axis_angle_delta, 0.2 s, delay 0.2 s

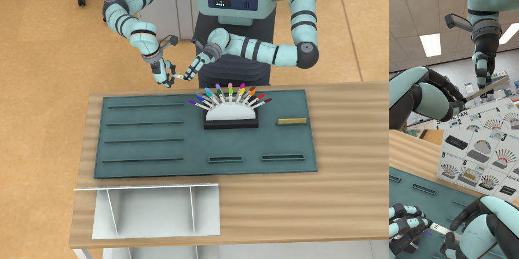R 550 -135 310, -52 36 -77, 82 -4 -57, 1, tips 15 28 91, 15 46 92, 6 37 56. L 541 -91 305, 76 -51 -39, -55 -20 -81, 0, tips 14 -36 103, 18 -47 103, 3 -47 103. Base. Camera 1625 192 1605, -56 -14 -82, -17 98 -6

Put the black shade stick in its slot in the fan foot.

right position: 0.0 0.0 0.0; gripper: 6.4; thumb: -0.1 -3.5 1.4; index: 0.3 3.8 1.4; middle: -0.3 3.9 5.1
left position: 0.0 0.0 0.0; thumb: 0.0 -0.5 -0.2; index: 0.0 0.3 -0.1; middle: 0.0 0.3 -0.2
base: 0.0 0.0 0.0
